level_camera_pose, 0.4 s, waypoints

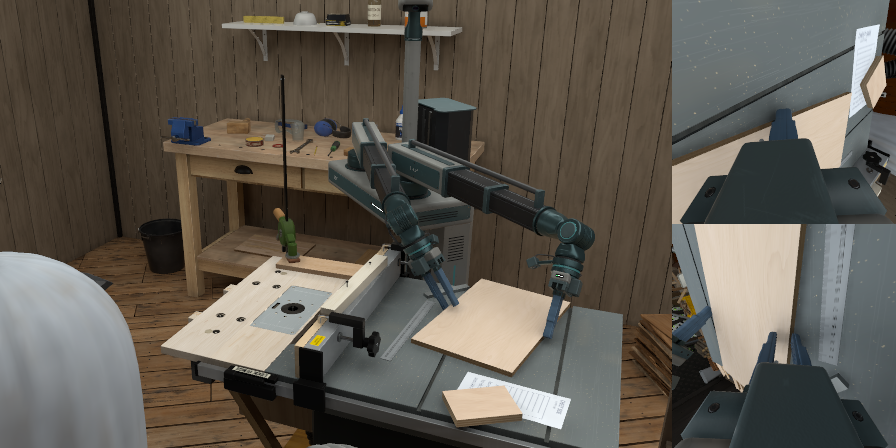R 280 776 1484, 48 81 -34, -65 59 49, 21. L 485 781 1347, -32 82 -47, -48 -57 -67, 0. Camera 799, 0 36 93, 100 0 0
R570694621548581466435559549021 L621695587468582453452443433000

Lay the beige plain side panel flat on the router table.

R571691620548581466435559548020 L620692587468583454452444433002
